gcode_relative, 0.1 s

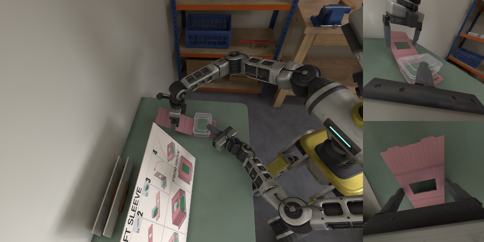R 488 -447 853, 13 -7 -99, -47 -88 0, 103. L 352 -340 855, 34 -93 -12, -94 -34 0, 0. Base. Camera 615 154 1658, -15 -58 -80, -94 34 -7

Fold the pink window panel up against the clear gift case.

T1 G91 G1 X-6.6 Y3.6 Z8.5 A-0.9 B-1.9 C0.0 S92.4
T2 G91 G1 X0.0 Y0.0 Z0.0 A0.0 B0.0 C0.0 S0.1
